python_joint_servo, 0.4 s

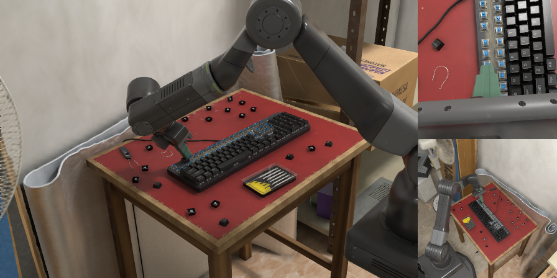R joints -35 56 65 -23 79 -45, 601 203 46, -2 -48 -88, -100 4 0, 0. Torso joints 323. Base. Camera -246 918 710, 63 -60 -49, -71 -71 -5
arm.servo_j([-0.612, 0.971, 1.135, -0.397, 1.372, -0.777])
arm.gripper.move(0.000)
torso.move(0.323)
base.move(0.000, 0.000, 0.000)

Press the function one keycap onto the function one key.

arm.servo_j([-0.611, 0.953, 1.134, -0.392, 1.384, -0.785])
